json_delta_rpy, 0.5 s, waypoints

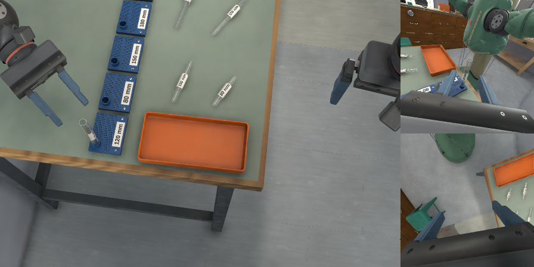R 542 37 1132, 0 0 -100, 0 100 0, 110. L 476 537 960, -49 -80 -34, -85 52 0, 50. Camera 212 216 1744, 34 9 -94, 26 -97 0

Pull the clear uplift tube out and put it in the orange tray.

{"right": {"position": {"x": -0.1, "y": -0.1, "z": 0.0}, "rotation": {"roll": 0.1, "pitch": -0.1, "yaw": 0.0}}, "left": {"position": {"x": -19.3, "y": -32.7, "z": -16.9}, "rotation": {"roll": -0.1, "pitch": 0.2, "yaw": 0.0}, "grip": 0.25}}
